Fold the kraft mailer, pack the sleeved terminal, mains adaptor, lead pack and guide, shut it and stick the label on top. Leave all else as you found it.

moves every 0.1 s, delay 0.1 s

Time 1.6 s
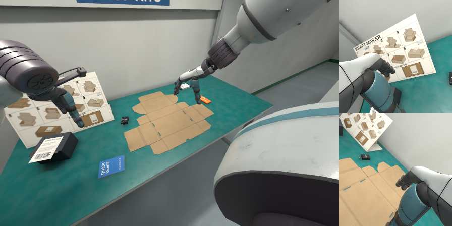C541 R525582376500600500423500564119t521486652i530630654m506630655e600442309 L405579335501600500577499436119t522514652i530370654m506370654e371547218 E450541

hold
R500497500 L500497500e502507502
R500492500e501493499 L500491500e505514504
R500484500e501486498 L500484500e508515506
R500477500e500480497 L500477500500500501500e510511506
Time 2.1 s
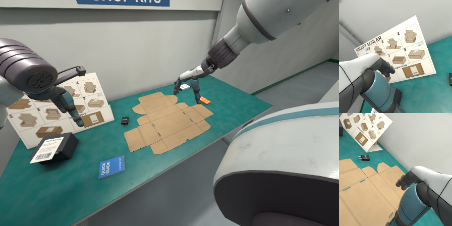C541 R525582376500600500423500564119t521486652i530630654m506630655e600442308 L405578336501600500577499436119t522514652i530370654m506370654e372554220 E450541

R500472500501500501500e499475494 L500471500e511506507
R500473500e498475495 L500472500e510500507
R500475500e499477497 L500475500e509496504
R500477501e501478499 L500478500e509493503
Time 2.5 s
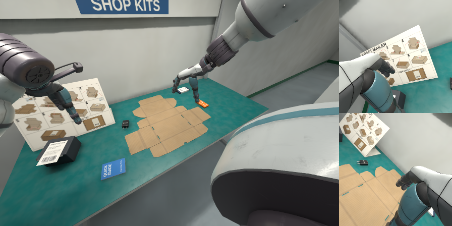C541 R523580378499600501423498564119t521486652i530630654m506630655e598443308 L403576337500600500577500436119t522514652i530370654m506370654e374564223 E450541

R500479501e500478501 L500479500e509492502
R500478500e500478500 L500478500e509491502
R500479499e499478501 L500478500e510491502
R500479500e498477502 L501479500e511492502
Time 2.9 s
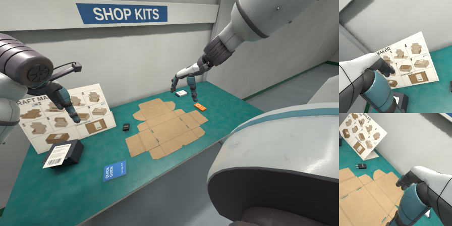C541 R521580380499600501423499564119t521486652i530630654m506630655e596443309 L401576339500600500577500436119t522514652i530370654m506370654e376570226 E450541

R500479500e497476502 L500480500e512493502
R500480500e500478504 L499482500e514495501
R500486500e505483509 L500488500e516498500
R500494500499500499500e505491511 Le516506501
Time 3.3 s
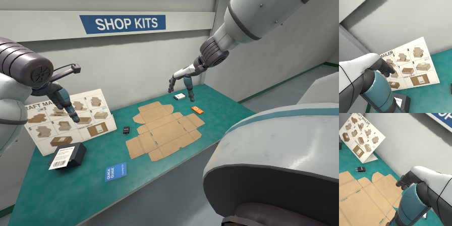C541 R518583382499600501423499564119t521486652i530630654m506630655e592444313 L397579342500600500577500436119t522514652i530370654m506370654e378578230 E450541

R501501500 L500503501e512512502
R500503501 L500505501
L499500500500500500500
hold
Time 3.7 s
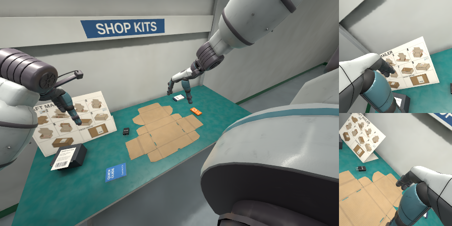C541 R516587383500600500423500564119t521486652i530630654m506630655e592446317 L396584343500600499577499436119t522514652i530370654m506370654e381585231 E450541

L500498499
Lt504498501i500498499
Lt538475503i501488495m500491499
Lt568438489i504470484m500478495
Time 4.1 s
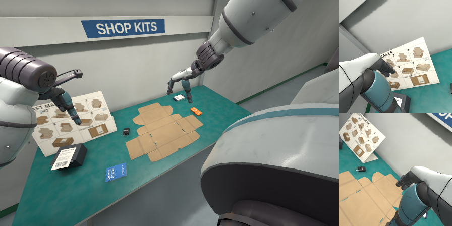C541 R516586384500600500423500564119t521486652i530630654m506630655e592446317 L396583343500600500577499436119t525512653i530369653m506370654e381585232 E450541

Lt568405464i506462475m500461487
Lt525393444i506466472m501454476
Lt483415450i504481482m501472484
Lm500486489
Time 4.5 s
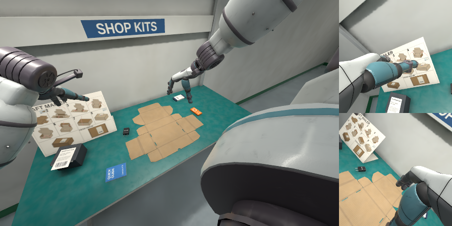C541 R516586384500600500423500564119t521486652i530630654m506630655e592446317 L396583343500600500577499436048t593390602i537326624m506318634e381585232 E450541

Lt482483491i501496495m500492492
Lt491496499i500499498
Rt504502501i500502499 Lt497499500
Rt538525503i501512495m500509499 Lt498499499
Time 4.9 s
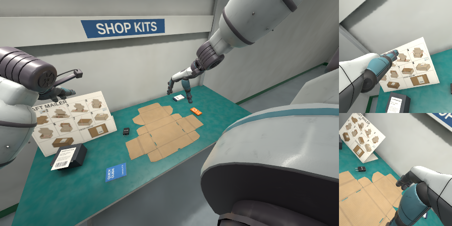C541 R516586384500600500423500564119t521486652i530630654m506630655e592446317 L396583343500600500577499436034t573373593i537326624m506311626e381585232 E450541

Rt569562489i504530484m500522495 Li500499498
Rt568595464i506538475m500541486
Rt525607444i506534472m501547475 Li500498498
Rt483584450i504519482m501534478 Li501495495
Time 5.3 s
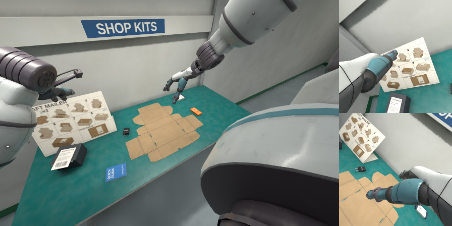C541 R516586384500600500423500564082t599561632i535664634m506664646e592446317 L396583343500600500577499436032t572372592i537329627m506311626e381585232 E450541

hold
Rt483517490i501504495m500505494 Li501496496
Rt493505497i500501498 Li500496496
Rt496502499i500501498 Li500496495 B499499499
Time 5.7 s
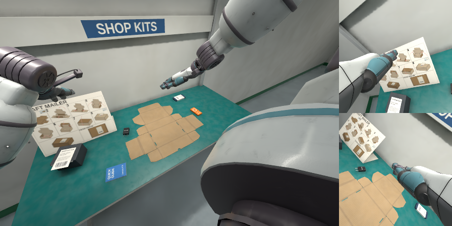C541 R516586384500600500423500564036t576626593i537676622m506689627e592446317 L396583343500600500577499436035t572372592i538324622m506311626e381585232 E450541

Rt497501501 Li500498497 B496496496
Rt499501500i500501498 Li500498498 B491491492
B485485487
Ri500501498 B480480482
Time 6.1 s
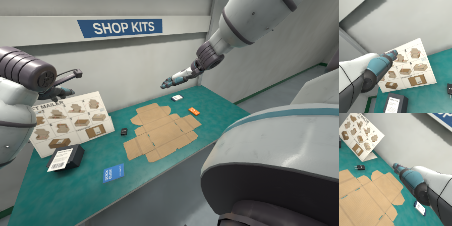C541 R517586384500600500423500564034t573627593i537673625m506689626e592446317 L396583343501600500577499436036t572372592i537322619m506311626e381585231 E450541

Rt501500499i500501498 Li500500499 B475475478
Li500501501 B471472475
Rt500500499i501505494 Li500502502 B468469472
Rt499501500i501506494 B466467470
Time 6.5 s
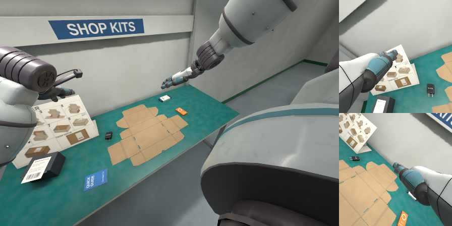C541 R516586384500600500423500564032t574628592i537670628m506689626e589446317 L396583343501600500577499436036t572372592i537321618m506311626e379585230 E450541

B463465468
Ri500501499 B462463467
Ri500502497 B462463466
B462464466
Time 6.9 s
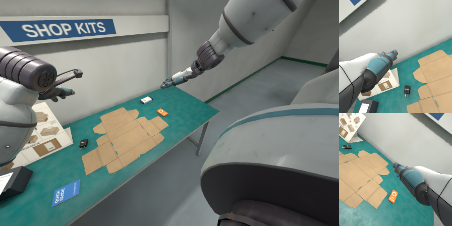C541 R516586384500600500423500564034t573628591i537675623m506689626e588446318 L396583343501600500577499436035t572372592i537323620m506311626e378585230 E450541

Ri500503496 B463465468
Ri500499500 B466467470
B469469472
Ri501504495 B472473475
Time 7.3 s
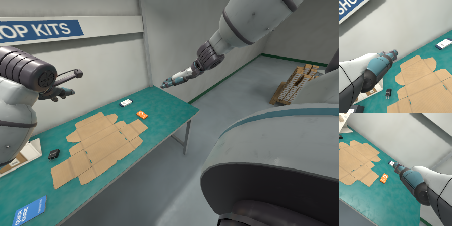C541 R516586384499600500423500564032t573628591i537671627m506689626e592446317 L396583343500600500577500436035t572372592i537323620m506311626e380585232 E450541

B476477479
B481481483
B486486487
Ri500499500 B491491492
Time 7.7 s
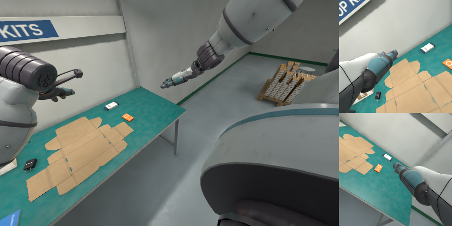C541 R516586384499600500423499564034t573628591i537674623m506689626e590446317 L396583343500600499577500436035t572372592i537323620m506311626e379585231 E450541

hold
Ri500499500
Ri500506492
hold
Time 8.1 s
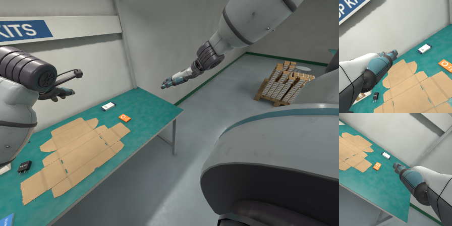C541 R516586384500600500423500564031t573628591i537670628m506689626e592446317 L396583343500600500577500436035t572372592i537323620m506311626e381585232 E450541

hold
hold
Ri500499500
Ri501503495
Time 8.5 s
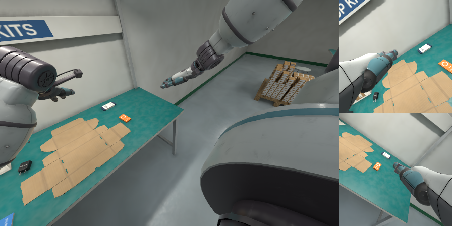C541 R516586384500600500423500564033t573628591i537674624m506689626e591446317 L396583343500600500577500436035t572372592i537323620m506311626e381585232 E450541

hold
hold
hold
Ri500499500 E508501
Ri500503495 E530504
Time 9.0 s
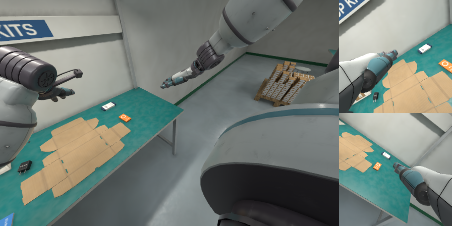C541 R516586384500600500423500564033t573628591i537674624m506689626e592446317 L396583343500600500577499436035t572372592i537323620m506311626e381585232 E450541

E563508
E597513
E622516
E633518
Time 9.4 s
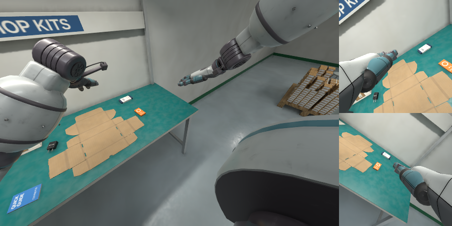C543 R557585375500600500442500582033t573628591i537674624m506689626e612445291 L430582367500600500557499418035t572372592i537323620m506311626e386584264 E465543

Ri500499500 E628517
Ri501504495 E607515
E573510
hold
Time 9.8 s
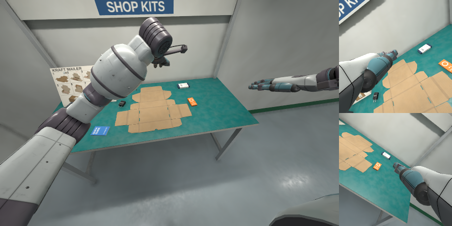C547 R618584335500600500486500599032t573628591i537672626m506689626e629444235 L501581386500600499513499401035t572372592i537323620m506311626e415583314 E492547

Ri500499500
Ri500499500
Ri500499500
Ri501506492
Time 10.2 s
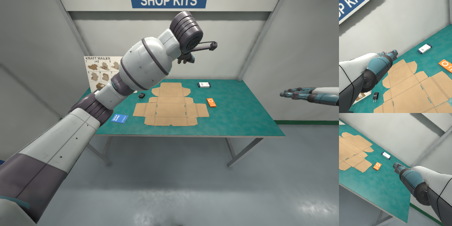C548 R631584319500600500499500600032t573628591i537671627m506689626e628443218 L523580385500600499500499400035t572372592i537323620m506311626e428582326 E500548

hold
hold
hold
R501500500
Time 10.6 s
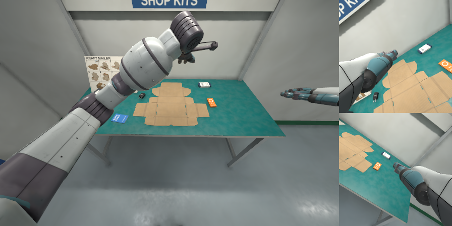C548 R631584318500600500500500600033t573628591i537674624m506689626e628443218 L523580385500600499500499400035t572372592i537323620m506311626e428582326 E500548

R502501501i500499500
R503501502501500500500i500503495
R504502503501500499500
R505502504501501499500
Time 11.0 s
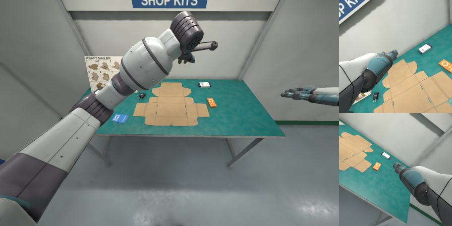C548 R632584319500600501500499600033t573628591i537672626m506689626e629444218 L523580385500600499500499400035t572372592i537323620m506311626e428582326 E500548

R506502505502501499500
R507503506502501499500
R509504506502501499500
R509504507502501499500i500499500
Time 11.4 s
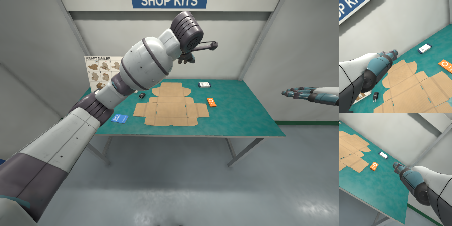C548 R635585321502600503501497600033t573628591i537674624m506689626e634448216 L523580385500600499500499400035t572372592i537323620m506311626e428582326 E500548

R510504508502501498500i500504495
R511504509502501498500
R511506509503502498500e522522490
R512507510503502498500i500499500e525526488
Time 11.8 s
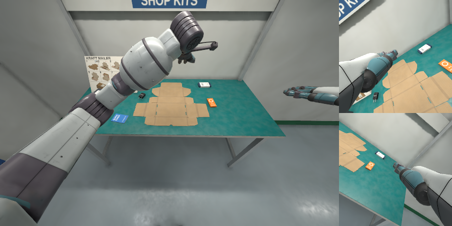C548 R639587325504600506503494600034t573628591i537674624m506689626e639453215 L523580385500600499500499400035t572372592i537323620m506311626e428582326 E500548

R513508510503502498500i500499500e524527490
R513508511503502498500i500499500e522527493
R512509512502502498500i501506492e523529493
R512509513502502498500e524531494
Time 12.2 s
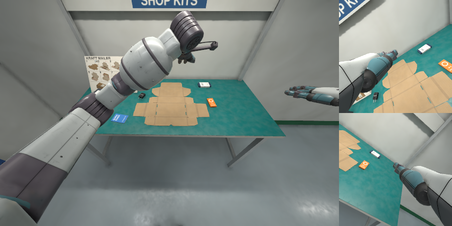C548 R645590330507599510506490599032t573628591i536670628m506689626e649463211 L523580385500600500500500400035t572372592i537323620m506311626e428582326 E500548

R511511513502502498500e524534494
R511512513502502498500e523536495
R511514514502503499500e522538497
R510513515502503498500i500499500e522539498
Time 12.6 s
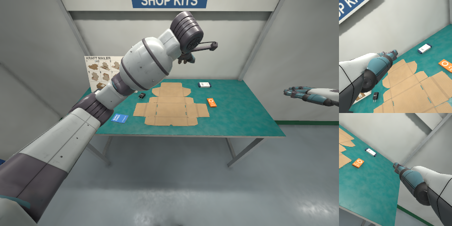C548 R650595335509599512509487599033t573628591i537674624m506689626e658477210 L523580385500600499500499400035t572372592i537323620m506311626e428582326 E500548

R509515515501503498500i501503495e521542500
R507515516501502498500e520544501
R505517516501502499500i501506493e518545504
R504516517500502499500e516545505
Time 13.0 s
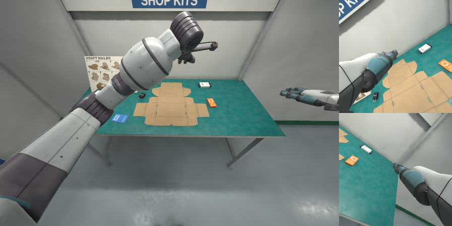C548 R654601342512598513512485598033t573628591i537673625m506689626e667494210 L523580385500600499500499400035t572372592i537323620m506311626e428582326 E500548

R502519517499503499500i500499500e515547507
R499519518i500499500e512548512
R497518520499502499500e511547511
R495520519498502499500i500506493e508547516
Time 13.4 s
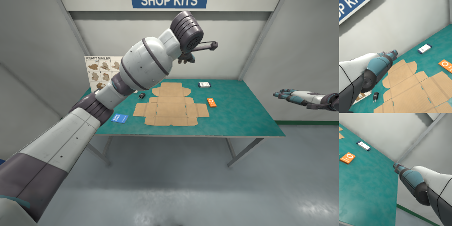C548 R654608349513599512516486598032t573628591i537671627m506689626e673513213 L523580385500600500500500400035t572372592i537323620m506311626e428582326 E500548

R492519519498501499500e506548516
R489519520498501500500
R487518521498500500500
R485519520497500500500i500499500
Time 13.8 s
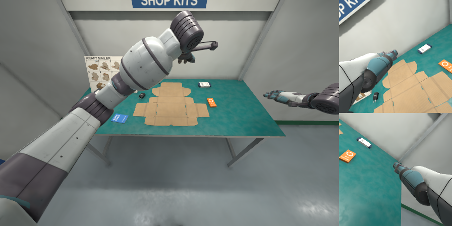C548 R651616357513599508518490598034t573628591i537675623m506689626e676533220 L523580385500600500500500400035t572372592i537323620m506311626e428582326 E500548

R481517521496500500500
R478516522496499501500
R476516522496499501500i501506493
R474515521496499501500e490537528
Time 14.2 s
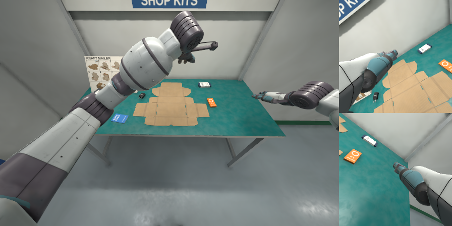C548 R643624366511599502518496598032t573628591i537670628m506689626e674552230 L523580385500600500500500400035t572372592i537323620m506311626e428582326 E500548

R471512521496498501500e488534529
R469510521496497502500e486534529
R467511519496497502500i500499500
R467509519496497502500
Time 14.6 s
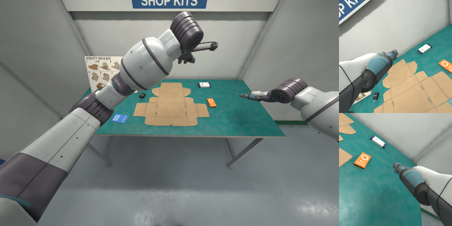C548 R631629374508600496515503599034t573628591i537675623m506689626e669568243 L523581385500600499500499400035t572372592i537323620m506311626e428582326 E500548

R466506519496497501500
R464505518496497501500i501506493e479529531
R463504516496496502500e477528530
R463503515495496502500e477525529
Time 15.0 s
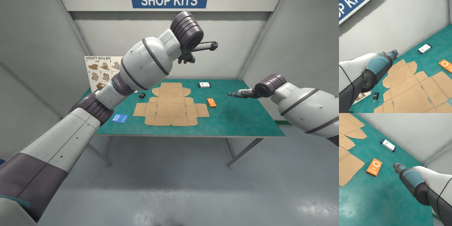C548 R616632382506599490511509599033t573628591i537673625m506689626e661580256 L523580385500600499500499400035t572372592i537323620m506311626e428582326 E500548

R463501515495495501500i500499500e477521529
R463500513496495501500i500499500e476519528
R464498512496495502500e476517526
R465497511496495502500i501506493e476514526
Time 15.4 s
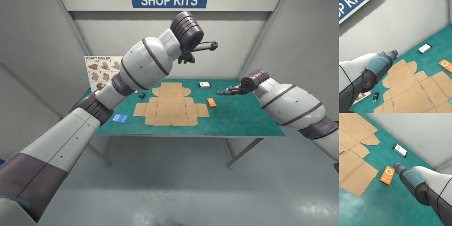C548 R600632387505599484503516599032t573628591i537671627m506689626e651590268 L523580385500600499500499400035t572372592i537323620m506311626e428582326 E500548

R465498509496495501500e477513525
R466496509497495501500e477511524
R468495508497495501500i500499500e477510522
R470495506497495501500i500499500e478508520
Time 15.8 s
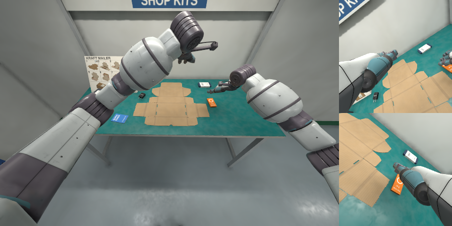C548 R586631391504597478496522597034t573628591i538675623m506689626e642595278 L523580385500600499500499400035t572372592i537323620m506311626e428582326 E500548

R472495505497496500500e479507519
R473495505497496500500i500506493e480506518
R475495504497496501500e481505516
R477494504498496501500e483503514
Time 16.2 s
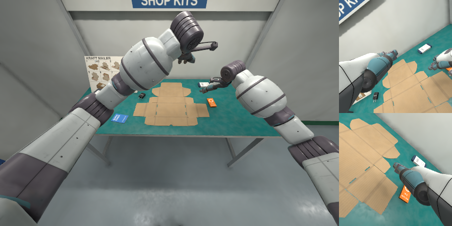C548 R573629393505596473489527596033t573628591i537674624m506689626e631599288 L523580385500600499500499400035t572372592i537323620m506311626e428582326 E500548

R480495502498497500500e485503512
R482496501498497500500i500499500e487503511
R485496502498497500500e488502510
R488496502
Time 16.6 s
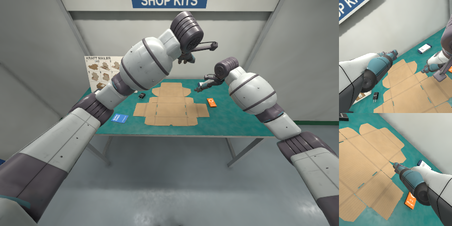C548 R565627394506595471484530594032t573628591i537672627m506689626e625600293 L523580385500600499500499400035t572372592i537323620m506311626e428582326 E500548

R490497501499498501500i501506493
R492498500
R495498500499499500500
Ri500499500
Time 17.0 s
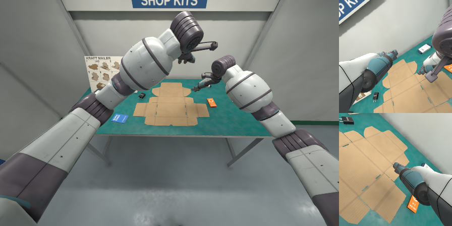C548 R562626394505595470482531594034t573628591i537675623m506689626e623600295 L523580385500600499500499400035t572372592i537323620m506311626e428582326 E500548

Ri500499500
hold
Ri501506493
hold
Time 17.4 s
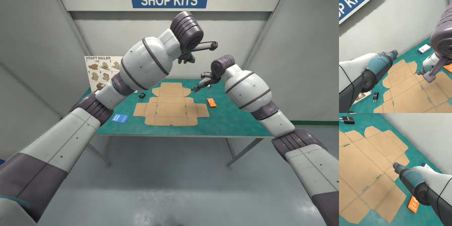C548 R562626394506595469482531593032t573628591i537672626m506689626e623599295 L523580385500600499500499400035t572372592i537323620m506311626e428582326 E500548

R500502501 L491503502498499500500
R500505502i500499500 L474510507494498500500e474490498
R499508503i500499500 L458518512491497499500e454479496
R499509503 L449521514492497499500e450485490
